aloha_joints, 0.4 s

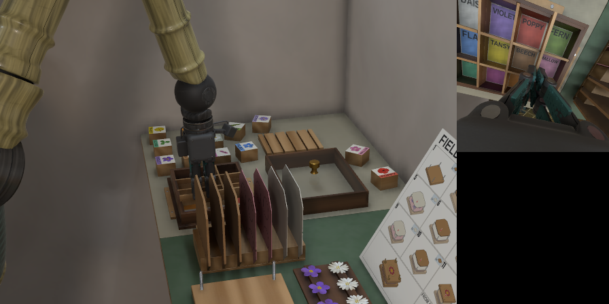R joints 145 -4 1 127 6 -17 34, 588 -196 55, 2 -2 -100, -59 -81 0, 3. Torso joints 633. Base. Camera -394 -1237 832, 64 63 -43, 69 -73 -4
[2.524, -0.077, 0.022, 2.209, 0.110, -0.298, 0.592, 0.03, 0.633, 0.000, 0.000, 0.000]

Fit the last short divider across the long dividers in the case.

[2.491, -0.063, 0.022, 2.196, 0.111, -0.296, 0.588, 0.00, 0.633, 0.000, 0.000, 0.000]
